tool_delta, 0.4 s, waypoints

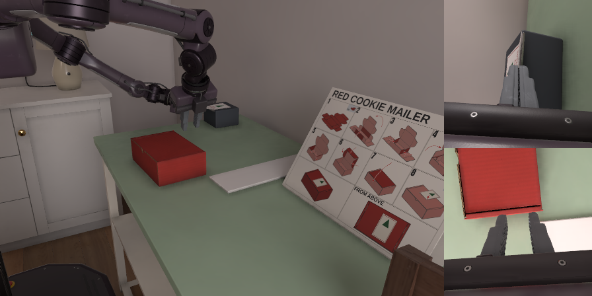R -87 301 946, -15 89 42, 87 -8 49, 26. L -92 390 1481, 96 19 -20, -22 97 -12, 0. Base. Camera 475, 0 37 93, 100 0 0

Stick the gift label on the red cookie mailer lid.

R500501501 L504473496499500499499 B500500500
